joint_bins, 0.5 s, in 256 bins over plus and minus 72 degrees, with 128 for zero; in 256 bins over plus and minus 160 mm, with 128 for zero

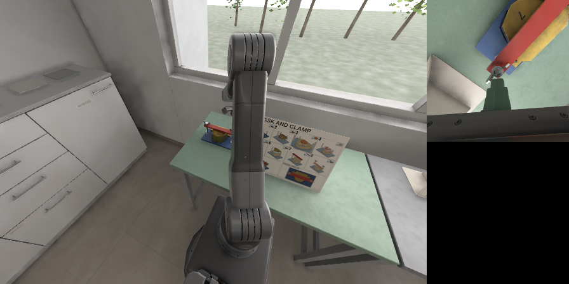R joints -27 44 80 0 56 72, 566 184 980, 0 0 -100, 71 71 0, 0. Torso joints 522. Base. Camera -94 35 1564, 62 29 -73, 42 -91 0

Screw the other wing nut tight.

125 124 136 129 124 127 0 128 128 128 128
